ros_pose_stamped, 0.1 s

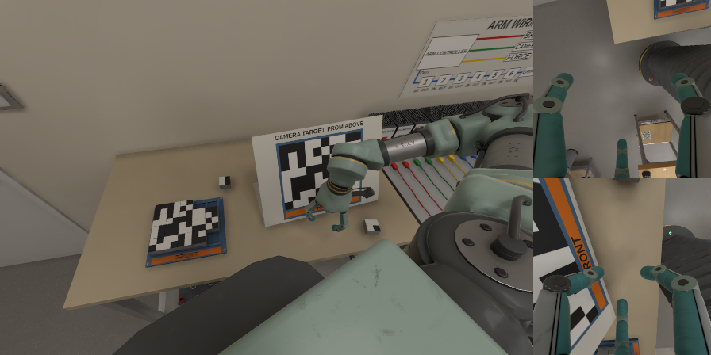R 284 -363 88, 0 0 -100, -54 84 0, 60, tips 0 -38 147, 33 19 147, -33 19 147. L 354 383 408, 0 0 -100, 0 -100 0, 142, tips 0 82 147, 71 -41 147, -71 -41 147. Base. Head -31 50. Camera 90 -40 671, 55 -33 -77, -52 -86 0
right_pose: {position: {x: 0.2838, y: -0.3634, z: 0.0882}, orientation: {x: -0.279, y: 0.960, z: 0.001, w: 0.002}}
right_gripper: {position: 0.0602}
right_thumb: {thumb_x: 0.0000, thumb_y: -0.0377, thumb_z: 0.1466}
right_index: {index_x: 0.0330, index_y: 0.0194, index_z: 0.1466}
right_middle: {middle_x: -0.0333, middle_y: 0.0193, middle_z: 0.1466}
left_pose: {position: {x: 0.3535, y: 0.3828, z: 0.4078}, orientation: {x: 1.000, y: 0.000, z: -0.001, w: 0.001}}
left_gripper: {position: 0.1421}
left_thumb: {thumb_x: 0.0000, thumb_y: 0.0820, thumb_z: 0.1466}
left_index: {index_x: 0.0711, index_y: -0.0411, index_z: 0.1465}
left_middle: {middle_x: -0.0711, middle_y: -0.0410, middle_z: 0.1465}
base: {forward: 0.0000, left: 0.0000, turn_left: 0.000}
head: {pan: -0.542, tilt: 0.874}

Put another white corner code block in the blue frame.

right_pose: {position: {x: 0.2523, y: -0.4318, z: 0.0803}, orientation: {x: -0.374, y: 0.927, z: 0.002, w: 0.002}}
right_thumb: {thumb_x: 0.0000, thumb_y: -0.0372, thumb_z: 0.1472}
right_index: {index_x: 0.0328, index_y: 0.0194, index_z: 0.1466}
right_middle: {middle_x: -0.0340, middle_y: 0.0194, middle_z: 0.1461}
left_pose: {position: {x: 0.3536, y: 0.3829, z: 0.4077}, orientation: {x: 1.000, y: 0.000, z: -0.001, w: 0.001}}
base: {forward: -0.0001, left: 0.0000, turn_left: 0.000}
